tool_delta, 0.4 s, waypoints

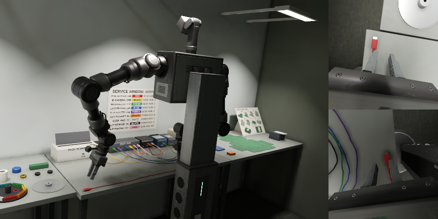R 172 611 1692, 14 98 13, 67 0 -74, 29. L -317 613 1327, -29 93 -21, -57 0 82, 29. Base. Camera 1436, 2 17 98, 99 -10 0

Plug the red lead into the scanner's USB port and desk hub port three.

R483513507498499509500 L514484514504497490500 B500500500
